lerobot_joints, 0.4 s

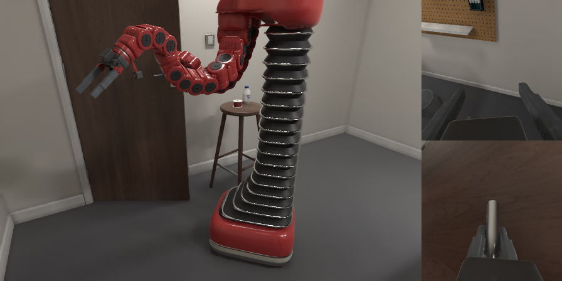R joints -25 9 8 31 -32 -37 -32, 668 -180 1010, 70 -47 -54, 17 -62 76, 16. L joints 86 20 -24 23 -30 -32 -10, 401 801 1153, 35 74 -58, 91 -42 0, 80. Torso joints 680. Camera -166 1440 1332, 27 -88 -40, -96 -29 -2
{"right_j1.pos": -25.3, "right_j2.pos": 8.5, "right_j3.pos": 8.3, "right_j4.pos": 31.4, "right_j5.pos": -32.2, "right_j6.pos": -37.3, "right_j7.pos": -32.0, "right_grip.pos": 20, "left_j1.pos": 85.8, "left_j2.pos": 20.1, "left_j3.pos": -23.8, "left_j4.pos": 22.5, "left_j5.pos": -30.5, "left_j6.pos": -32.3, "left_j7.pos": -10.2, "left_grip.pos": 100, "t1.pos": 680.5}

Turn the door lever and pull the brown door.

{"right_j1.pos": -34.3, "right_j2.pos": 11.1, "right_j3.pos": -3.7, "right_j4.pos": 27.9, "right_j5.pos": -60.1, "right_j6.pos": -34.3, "right_j7.pos": -24.4, "right_grip.pos": 0, "left_j1.pos": 85.7, "left_j2.pos": 20.1, "left_j3.pos": -23.8, "left_j4.pos": 22.4, "left_j5.pos": -30.7, "left_j6.pos": -32.2, "left_j7.pos": -9.9, "left_grip.pos": 100, "t1.pos": 680.3}
